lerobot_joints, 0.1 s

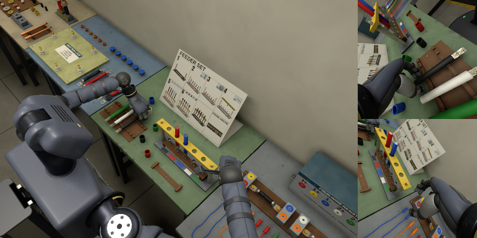R joints 95 72 -102 122 76 -48 20, 481 -240 1002, 0 0 -100, 82 57 0, 50, tips 15 14 124, 24 79 125, 7 79 125, -10 40 66, -21 39 59. L joints 29 47 -30 84 80 -80 -78, 507 312 825, 10 14 -99, 0 99 14, 25, tips 15 -26 124, 24 -66 125, 6 -66 125, -10 -41 66, -22 -39 60. Torso joints 729. Base. Camera 11 -491 2027, 42 43 -80, 72 -69 0
{"right_j1.pos": 95.2, "right_j2.pos": 72.2, "right_j3.pos": -102.1, "right_j4.pos": 121.8, "right_j5.pos": 75.8, "right_j6.pos": -47.8, "right_j7.pos": 19.7, "right_grip.pos": 52, "right_thumb_x.pos": 14.9, "right_thumb_y.pos": 14.2, "right_thumb_z.pos": 124.5, "right_index_x.pos": 23.8, "right_index_y.pos": 79.4, "right_index_z.pos": 125.3, "right_middle_x.pos": 6.7, "right_middle_y.pos": 79.0, "right_middle_z.pos": 125.1, "right_ring_x.pos": -9.6, "right_ring_y.pos": 40.1, "right_ring_z.pos": 65.7, "right_little_x.pos": -20.9, "right_little_y.pos": 39.3, "right_little_z.pos": 59.2, "left_j1.pos": 29.1, "left_j2.pos": 46.7, "left_j3.pos": -30.4, "left_j4.pos": 84.4, "left_j5.pos": 79.5, "left_j6.pos": -79.7, "left_j7.pos": -78.3, "left_grip.pos": 26, "left_thumb_x.pos": 15.1, "left_thumb_y.pos": -26.4, "left_thumb_z.pos": 124.4, "left_index_x.pos": 23.5, "left_index_y.pos": -66.2, "left_index_z.pos": 125.5, "left_middle_x.pos": 6.1, "left_middle_y.pos": -66.4, "left_middle_z.pos": 125.3, "left_ring_x.pos": -9.9, "left_ring_y.pos": -40.6, "left_ring_z.pos": 65.6, "left_little_x.pos": -21.5, "left_little_y.pos": -38.7, "left_little_z.pos": 59.8, "t1.pos": 728.7, "forward.pos": 0.0, "left.pos": 0.0, "turn_left.pos": 0.0}

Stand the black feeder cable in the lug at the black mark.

{"right_j1.pos": 95.2, "right_j2.pos": 72.2, "right_j3.pos": -102.1, "right_j4.pos": 121.8, "right_j5.pos": 75.8, "right_j6.pos": -47.8, "right_j7.pos": 19.7, "right_grip.pos": 52, "right_thumb_x.pos": 14.9, "right_thumb_y.pos": 14.4, "right_thumb_z.pos": 124.5, "right_index_x.pos": 23.8, "right_index_y.pos": 79.8, "right_index_z.pos": 125.3, "right_middle_x.pos": 6.7, "right_middle_y.pos": 79.1, "right_middle_z.pos": 125.1, "right_ring_x.pos": -9.7, "right_ring_y.pos": 40.3, "right_ring_z.pos": 65.5, "right_little_x.pos": -21.4, "right_little_y.pos": 39.2, "right_little_z.pos": 58.6, "left_j1.pos": 29.1, "left_j2.pos": 46.7, "left_j3.pos": -30.4, "left_j4.pos": 84.5, "left_j5.pos": 79.5, "left_j6.pos": -79.7, "left_j7.pos": -78.3, "left_grip.pos": 18, "left_thumb_x.pos": 15.1, "left_thumb_y.pos": -30.9, "left_thumb_z.pos": 124.3, "left_index_x.pos": 23.5, "left_index_y.pos": -61.3, "left_index_z.pos": 125.5, "left_middle_x.pos": 6.1, "left_middle_y.pos": -61.5, "left_middle_z.pos": 125.2, "left_ring_x.pos": -9.9, "left_ring_y.pos": -40.6, "left_ring_z.pos": 65.6, "left_little_x.pos": -21.3, "left_little_y.pos": -38.7, "left_little_z.pos": 59.9, "t1.pos": 728.7, "forward.pos": 0.2, "left.pos": 0.0, "turn_left.pos": 0.0}
